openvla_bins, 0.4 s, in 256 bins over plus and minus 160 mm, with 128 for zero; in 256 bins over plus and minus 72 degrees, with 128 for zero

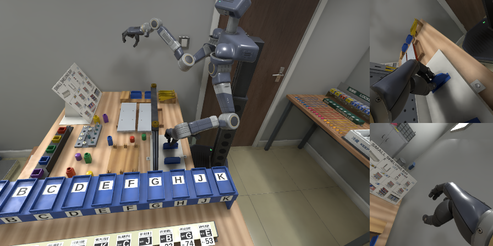R -381 -553 1233, -49 50 72, -87 -36 -34, 53, tips 15 13 124, 24 81 125, 6 81 125, -10 40 66, -22 39 59. L -82 122 1060, -36 74 57, 10 63 -77, 0, tips 14 -40 124, 23 -54 125, 3 -53 125, -9 -40 61, -18 -36 59. Base. Camera 1610, 10 -79 -61

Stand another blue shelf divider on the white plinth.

128 128 128 128 128 128 136 128 129 128 128 126 128 128 126 128 128 128 128 128 128 128 128 131 130 128 128 128 0 128 131 130 128 127 128 128 127 129 128 128 128 128 128 128 128 128 128
